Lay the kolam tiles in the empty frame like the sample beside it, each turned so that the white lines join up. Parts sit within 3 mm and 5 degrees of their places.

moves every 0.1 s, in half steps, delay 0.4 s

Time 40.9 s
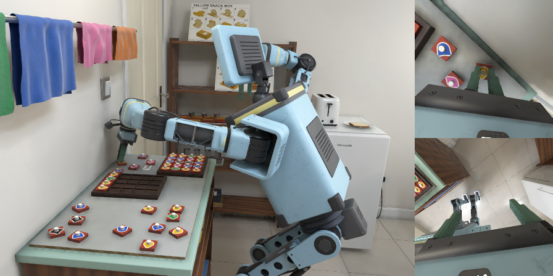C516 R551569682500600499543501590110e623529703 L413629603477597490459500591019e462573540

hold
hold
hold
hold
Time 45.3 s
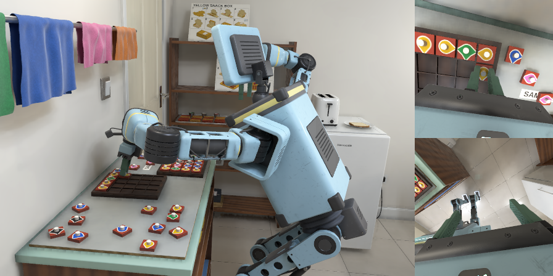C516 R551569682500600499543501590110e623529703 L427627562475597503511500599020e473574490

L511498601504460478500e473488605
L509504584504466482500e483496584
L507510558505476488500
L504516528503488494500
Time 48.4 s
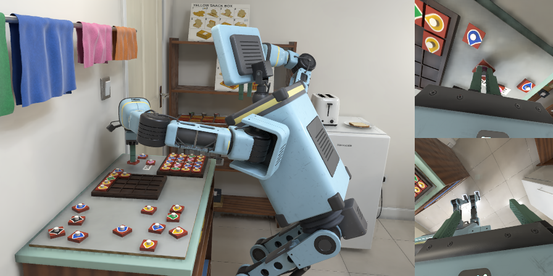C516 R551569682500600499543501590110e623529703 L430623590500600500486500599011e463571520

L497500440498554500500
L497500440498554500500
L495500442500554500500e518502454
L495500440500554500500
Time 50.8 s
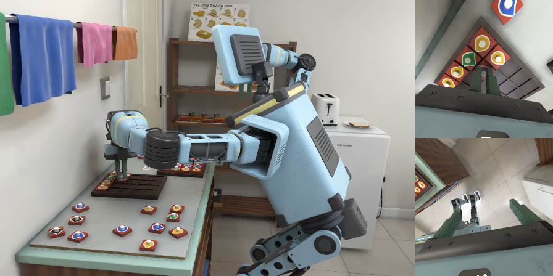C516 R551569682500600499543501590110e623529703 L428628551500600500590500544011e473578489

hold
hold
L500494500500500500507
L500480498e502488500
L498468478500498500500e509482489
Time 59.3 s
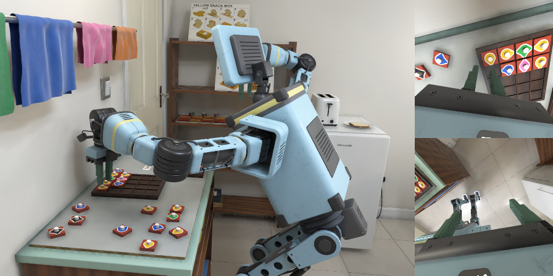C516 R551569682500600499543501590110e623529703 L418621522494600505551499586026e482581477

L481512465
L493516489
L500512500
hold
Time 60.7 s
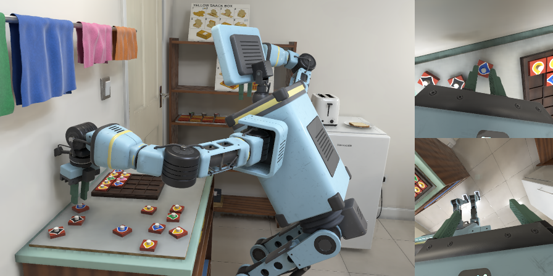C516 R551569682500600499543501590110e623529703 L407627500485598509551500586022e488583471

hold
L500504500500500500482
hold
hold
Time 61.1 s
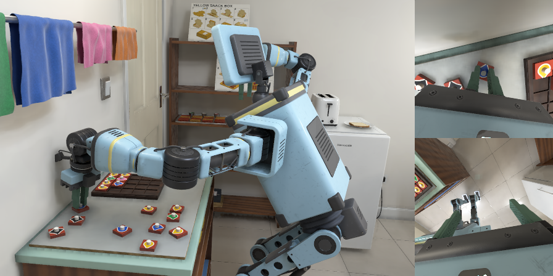C516 R551569682500600499543501590110e623529703 L407631500485598509551500586018e488584470

hold
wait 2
L500490502
L502474504500496498500
L514452523500480500500
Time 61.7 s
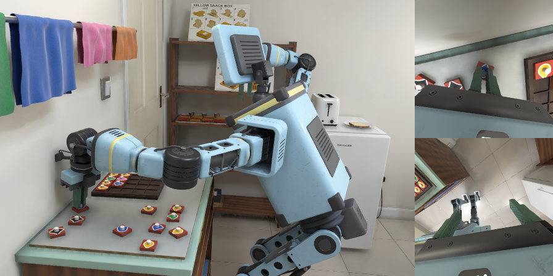C516 R551569682500600499543501590110e623529703 L407631500485598509551500586011e488584470

L528442546500464500500
L544458568500454500500
L556484586500452498500
Re500500498 L556498588500454498500e493492509
L549504580500458500500
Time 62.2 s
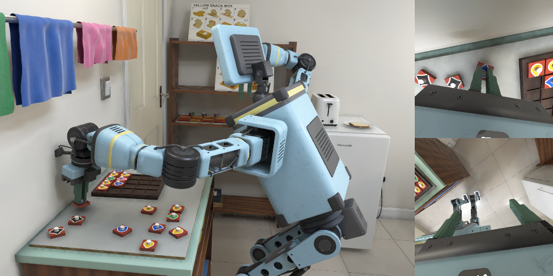C516 R551569682500600499543501590110e623529703 L408625502485598508545500589011e488583470

L540510563500466500500
L530516544500474498500
L516518525502484500500
L503516508
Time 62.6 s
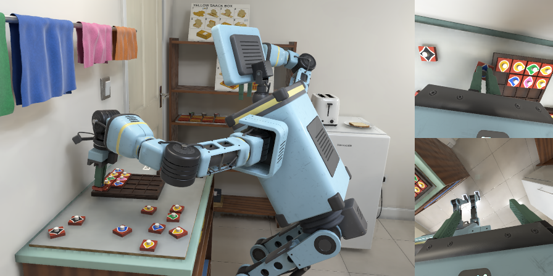C516 R551569682500600499543501590110e623529703 L419620519483598502511500599011e487581471

L500510500
hold
hold
hold
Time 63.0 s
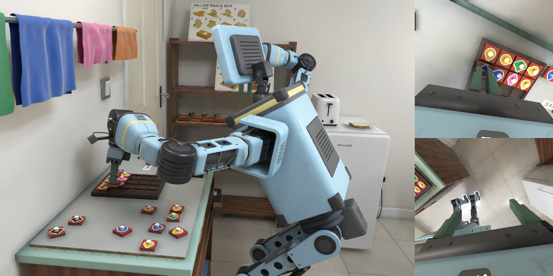C516 R551569682500600499543501590110e623529703 L426622530483598498491500600011e485582473

L500504500
L500510500500498500500
L500514500
L500516500
L500514500
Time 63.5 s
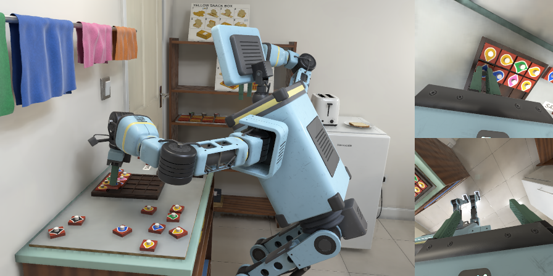C516 R551569682500600499543501590110e623529703 L426624530482598499491500600011e485582473

L500510500
hold
hold
L500504500500500498510
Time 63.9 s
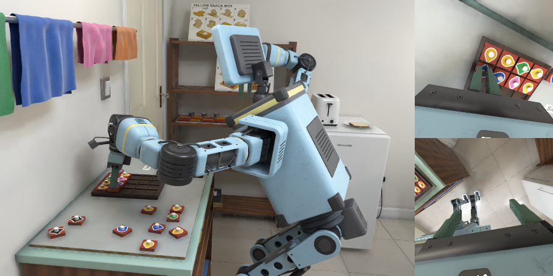C516 R551569682500600499543501590110e623529703 L426626530482598499490500600011e485583473

L500504500500500500509
L500504500500500500500
hold
L500494498500500498506
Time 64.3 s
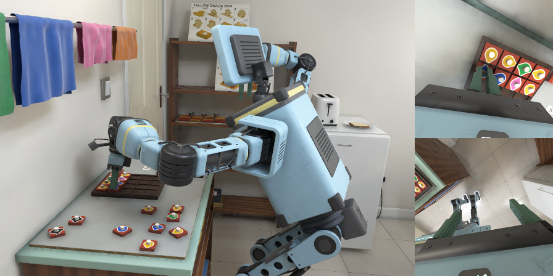C516 R551569682500600499543501590110e623529703 L426627530483598498490500600011e485583473

L502480498500502500500
L508470479500514498500
L519468444499532494500
L529476413499544494500
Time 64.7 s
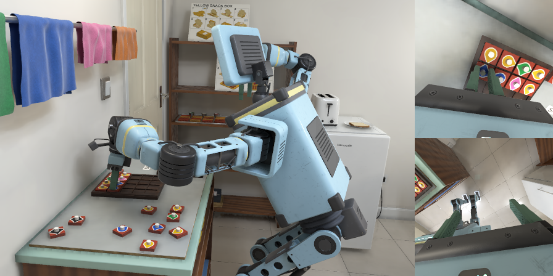C516 R551569682500600499543501590110e623529703 L426627530483599498490500600020e485583473

L535490399499550492500
L539498392497552490500
L537500392497552492500
L537500390497552492500
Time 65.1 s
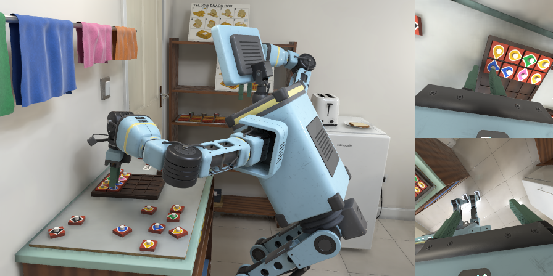C516 R551569682500600499543501590110e623529703 L429621522485599501507500600026e489582470

L539502390495552492500
L535502395493552493500e550512476
L532500403494548495500e542514480
L529504417496542496500e537510487
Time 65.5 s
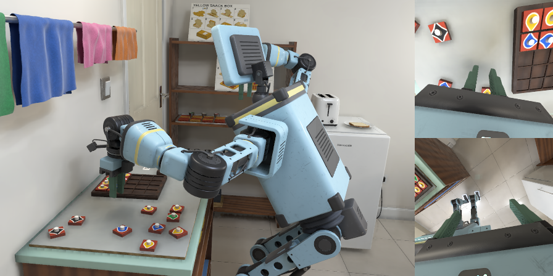C516 R551569682500600499543501590110e623529703 L437620498492600504544500590026e504584459

L524508434496534496500
L516514454496522496500
L504516482
L500514498498502500500
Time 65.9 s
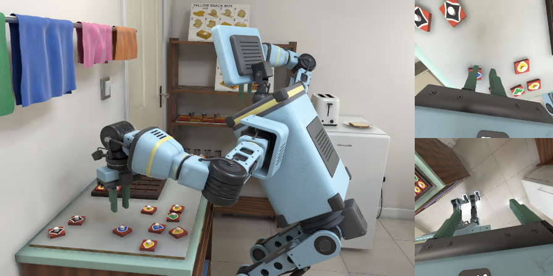C516 R551569682500600499543501590110e623529703 L445621476498600502574500567026e516586454

hold
L500502500
hold
L500500500
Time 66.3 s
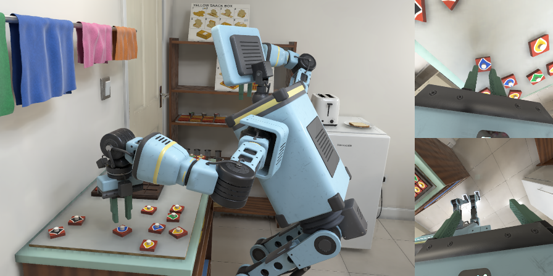C516 R551569682500600499543501590110e623529703 L448624468500600500582499557026e521587452

L500506500
L500518500
L500526500500500500497
L500526500
L500520500500500500496
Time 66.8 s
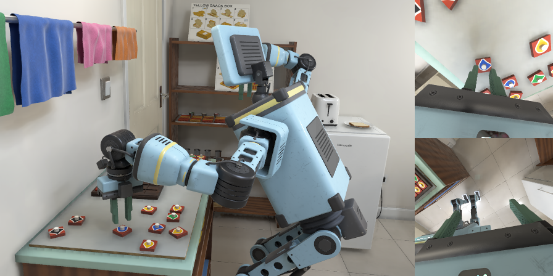C516 R551569682500600499543501590110e623529703 L448624468500600500582500557026e522587452

L500514500
L500508500
L498504500
L498504500500500500481
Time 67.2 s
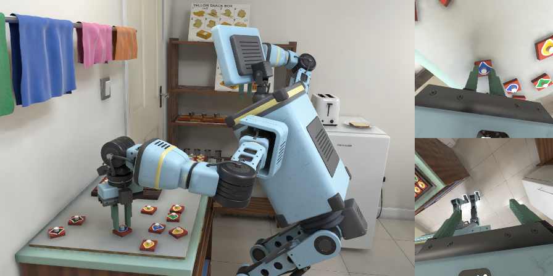C516 R551569682500600499543501590110e623529703 L448630468500600500582500557019e522587452

hold
L500504500
hold
hold
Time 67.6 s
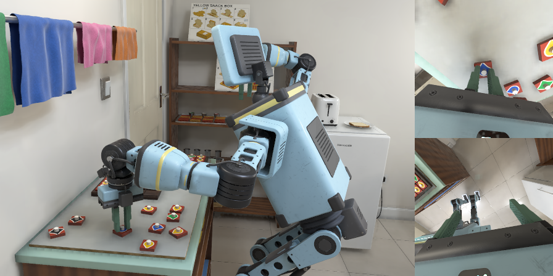C516 R551569682500600499543501590110e623529703 L448631468500600500582500557013e523587452

hold
L500488502502498500500
L501470506502490500500
L498452526500472500500
L496448551498456500500
L494464571500448498500
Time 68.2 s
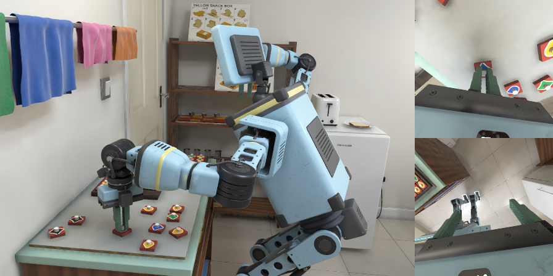C516 R551569682500600499543501590110e623529703 L448630468500600500582500557011e523587452

L491484583500444498500
L492496589500444500500
L492500589500444500500
L494500589500444500500
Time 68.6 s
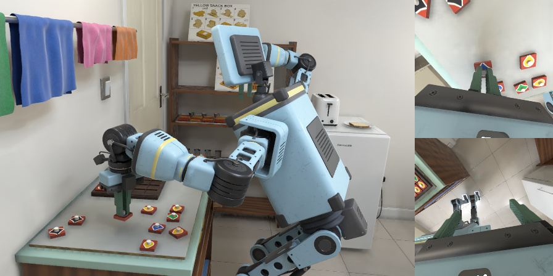C516 R551569682500600499543501590110e623529703 L447621476500600500566500575011e520586453

L492500591502444500500
L492500591502444500500
L492500589500444500500
L492500589500444500500e447490535
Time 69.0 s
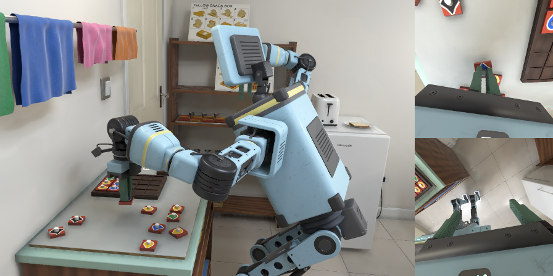C516 R551569682500600499543501590110e623529703 L445620495500600499529501596011e510584456

Re500496502 L491500587500444500500e449486538
L494500589500444500500e445490543
L494498589500444502500e446492549
L492498589502444502500e448490551
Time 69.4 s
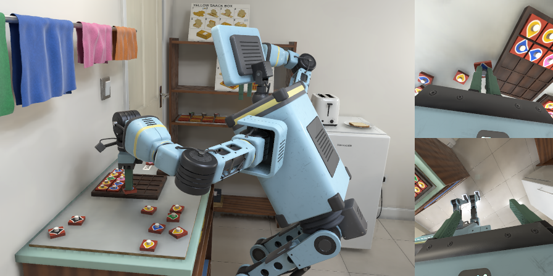C516 R551569682500600499543501590110e623529703 L443620515500600500487500599011e499584462

L492500589502444500500e448488555
L492500589500444500500e449490561
L491500587500446500500e453492562
L493508577500452500500e463494555
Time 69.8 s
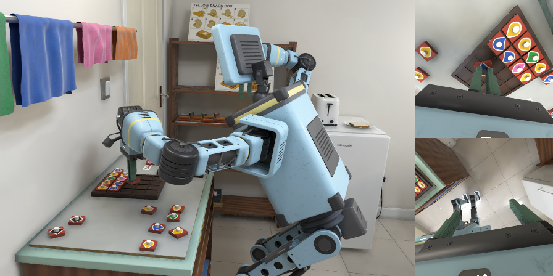C516 R551569682500600499543501590110e623529703 L441620535500600500447500585011e486581472

L495512561500460502500e474496542
L497516534500476502500
L499518510502490500500
L500512500
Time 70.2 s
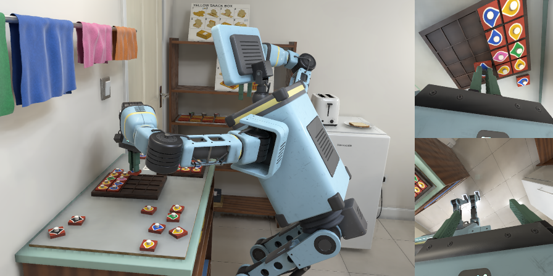C516 R551569682500600499543501590110e623529703 L439620555501600500417501556011e475579486

hold
L500500500
hold
L500502500
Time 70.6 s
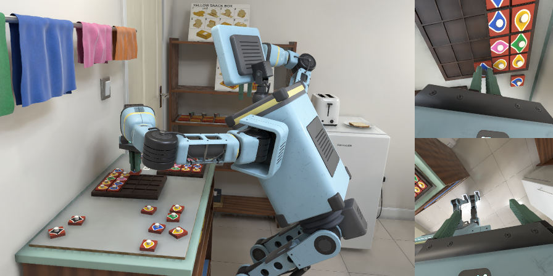C516 R551569682500600499543501590110e623529703 L439624561500600500409500542011e471579492

L502506500
L502510500
L502512500
L500514500
L500514500
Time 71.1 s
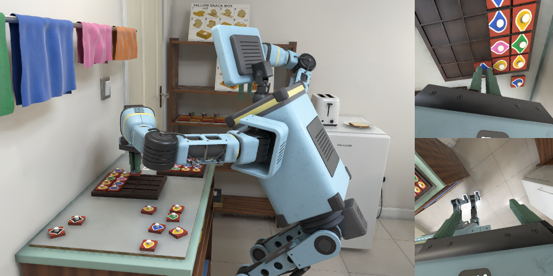C516 R551569682500600499543501590110e623529703 L439624561500600500409500542011e471579492

L500510500
L500506500
hold
hold
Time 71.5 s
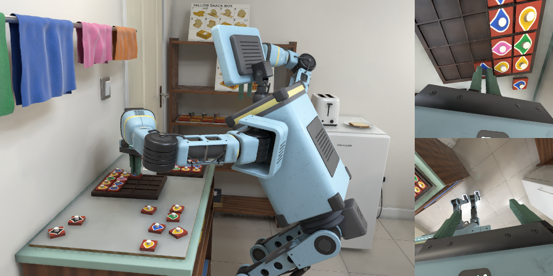C516 R551569682500600499543501590110e623529703 L439627561500600500409500542011e471580491

L500500500
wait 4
L500500500500500500510
L500500500500500500509
hold
hold
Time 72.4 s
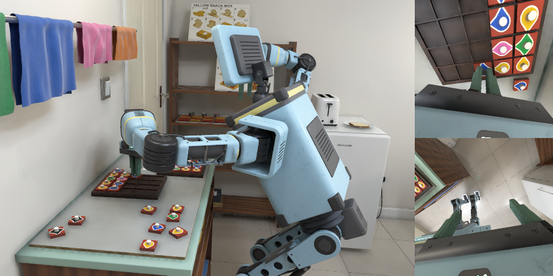C516 R551569682500600499543501590110e623529703 L439628561500600500409500542011e471581491

L500496500500500500507
L500482498
L495470488498504500500
L482468451496512502500
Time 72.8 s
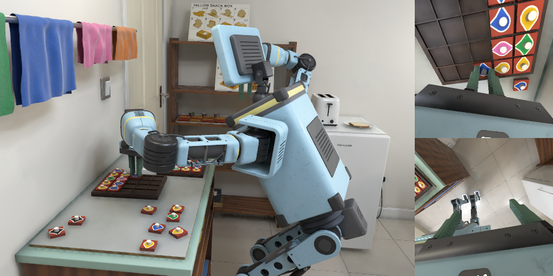C516 R551569682500600499543501590110e623529703 L439628561500600500409500542020e471581491

L468474412496520502500
L458486389496522502500
L456496381494524503500
L456500379494526503500e538504449
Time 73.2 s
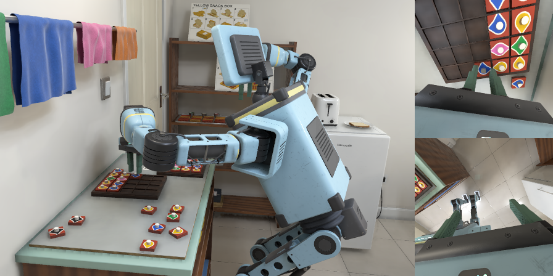C516 R551569682500600499543501590110e623529703 L438624559500600499411500545027e472580491

L454500380496526504500e538502455
L454500380496524504500e537504463
L456500379494524504500e531504469
L454500380495526506500e528504476
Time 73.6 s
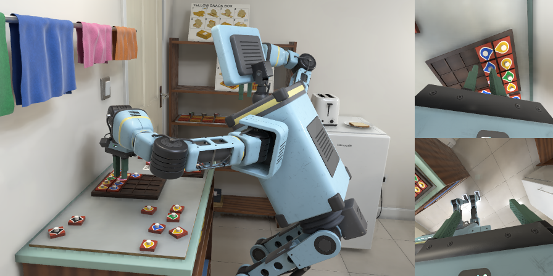C516 R551569682500600499543501590110e623529703 L429621534498600496420500560027e479581480

L454500380495526506500e522502480
L454500380497524506500
L456500381497524506500
L458502387497524506500
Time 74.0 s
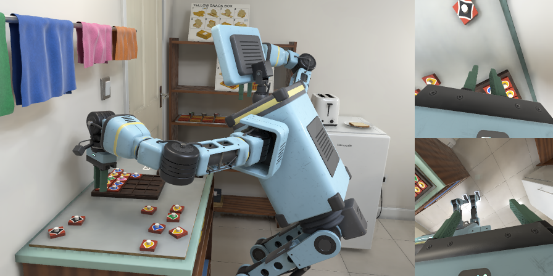C516 R551569682500600499543501590110e623529703 L419621507493600494432500574027e487581471

L459502399496522504500
L465504417496518504500
L475508442498514504500
L485512469498508504500
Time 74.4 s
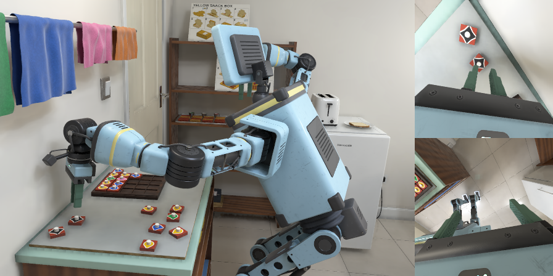C516 R551569682500600499543501590110e623529703 L410621480488599493447500585027e491582468

L493516491
hold
hold
hold
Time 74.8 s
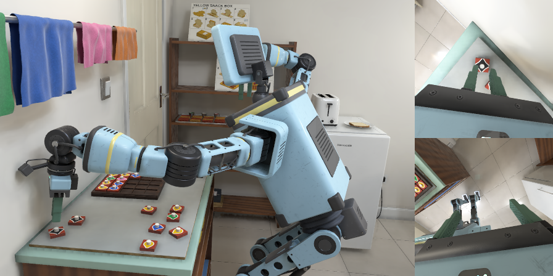C516 R551569682500600499543501590110e623529703 L404622463485599494458500591027e488582470

L500502500
L500514500
L500524500500500500496
L500526500
L500526500500500500493
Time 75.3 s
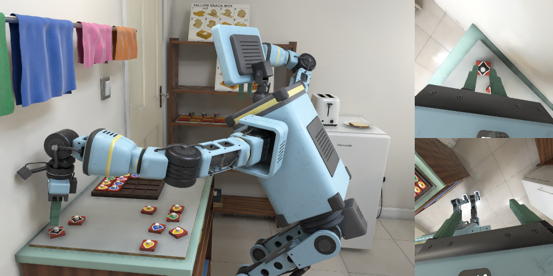C516 R551569682500600499543501590110e623529703 L404624463484598493459500591027e488582470

L500518500
L498512500
hold
hold
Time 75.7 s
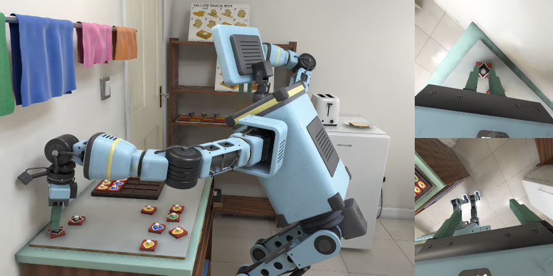C516 R551569682500600499543501590110e623529703 L404628462484598493459500591023e489583470

L500506500500500500481
hold
hold
hold
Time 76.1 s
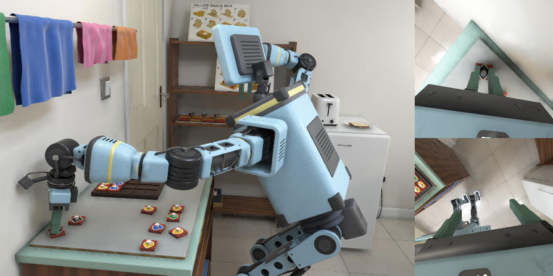C516 R551569682500600499543501590110e623529703 L404630462484598493459500591019e489584470

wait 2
L500490500
L503472506500504498500
L511452529500510500500
L523444558500516500500
L535460585500520500500
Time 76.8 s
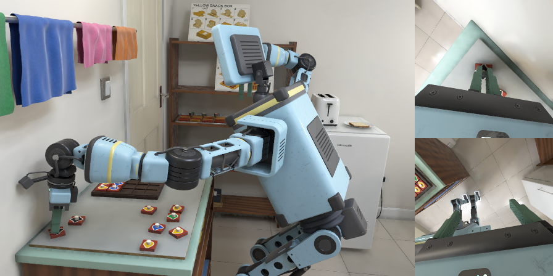C516 R551569682500600499543501590110e623529703 L404630462484598493459500591010e489584469

L543486605500522498500
L546498614500524498500
L548500616502524500500
Re500500498 L548500616502524500500e500494500
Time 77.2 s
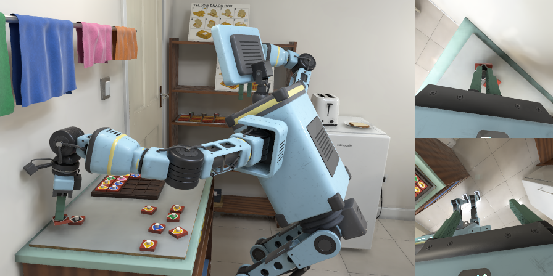C516 R551569682500600499543501590110e623529703 L406621469483598494465500594010e491582468

L548500616500524498500e491492507
L546500616500522498500e481494516
L546502616502522498500e476494520
L546500616502524500500e470494527
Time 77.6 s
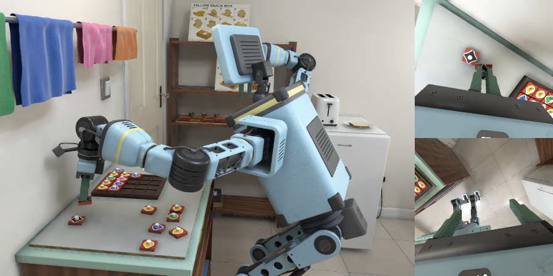C516 R551569682500600499543501590110e623529703 L415619493482598496482500598010e494583466

L546500614500524500500e465492533
L541500607500522500500e463492537
L536502597502520500500e463492539
L531508576502516498500e471496533
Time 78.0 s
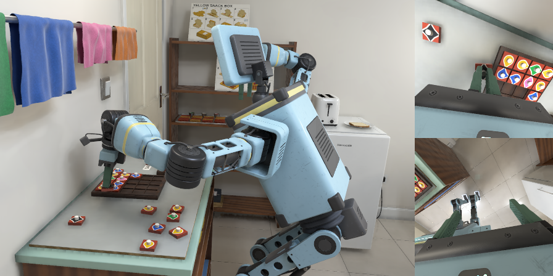C516 R551569682500600499543501590110e623529703 L425620519483598499499500600010e491582468

L523514554500512498500e478498526
L513520531500506500500
L503518510
L500510500
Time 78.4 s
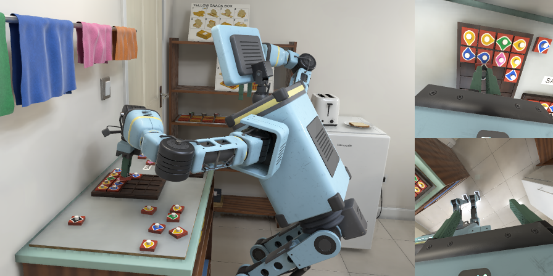C516 R551569682500600499543501590110e623529703 L434620543482598503516500599010e483580476

L500504498
hold
hold
L500504500
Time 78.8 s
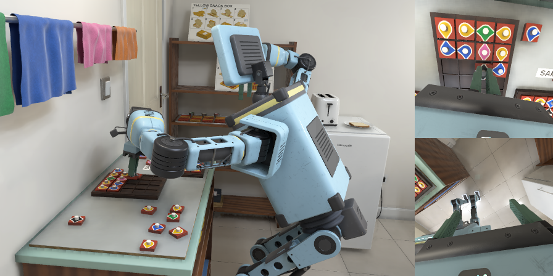C516 R551569682500600499543501590110e623529703 L437623551483598504522500598010e479580480

L498508500
L498512500
L500514500
L500514500
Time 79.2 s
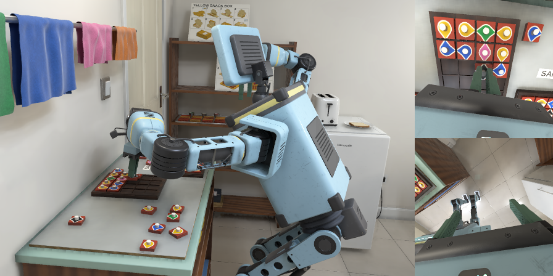C516 R551569682500600499543501590110e623529703 L437624551483598504522500598010e480580479

L500510500
hold
hold
L500502500500500500510
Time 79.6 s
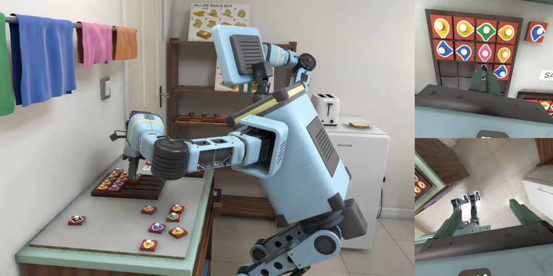C516 R551569682500600499543501590110e623529703 L437627551483598504522500598010e480581479

L500502500500500500509
hold
hold
L500494500500500500506
L500478498
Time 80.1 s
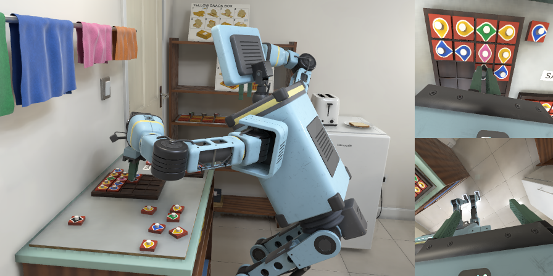C516 R551569682500600499543501590110e623529703 L437627551483598504522500598013e480582479

L490466475500500498500
L474468436
L463480401500498496500
L458492385500498496500
